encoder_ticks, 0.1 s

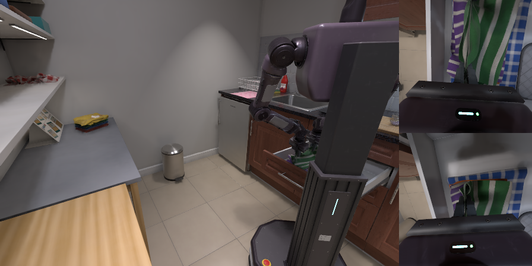R joints 4 -7 -4 65 20 -56 42, 486 -183 707, 21 -6 -98, -81 -57 -14, 6. L joints 20 12 -72 69 -12 -46 28, 395 -54 708, 31 -21 -93, -81 -57 -14, 7. Torso joints 848. Base. Camera -819 448 1356, 91 13 -39, 13 -99 -2
2096,1970,1998,2791,2276,1409,2523,6,2271,2181,1233,2830,1910,1526,2365,7,848,0,0,2048

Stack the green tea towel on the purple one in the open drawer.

2108,1968,1996,2778,2277,1410,2525,16,2273,2183,1239,2827,1903,1530,2364,32,848,0,0,2048
